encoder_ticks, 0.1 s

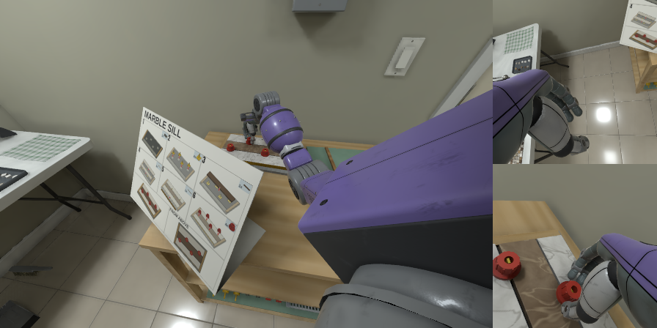R joints 61 37 17 75 21 -80 2, 562 -548 52, -1 0 -100, 88 -47 -1, 33, tips 14 23 124, 24 70 125, 6 71 125, -10 40 61. L joints 150 28 -80 34 90 -115 -19, 558 292 435, -37 20 -91, -79 44 42, 30, tips 15 -24 125, 23 -69 125, 6 -69 125, -10 -40 66. Torso joints 392. Base. Head -49 41. Camera 154 -63 459, 50 -56 -66, -75 -66 0
2742,2472,2236,2898,2284,1137,2075,33,14,23,124,24,70,125,6,71,125,-10,40,61,3756,2365,1142,2438,3074,739,1830,30,15,-24,125,23,-69,125,6,-69,125,-10,-40,66,392,0,0,2048,1496,2518

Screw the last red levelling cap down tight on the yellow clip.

2783,2533,2226,2770,2527,1149,1719,34,15,22,124,24,71,125,6,71,125,-10,40,65,3756,2364,1141,2435,3073,740,1828,30,15,-24,125,23,-69,125,6,-69,126,-10,-40,66,392,0,0,2048,1497,2518
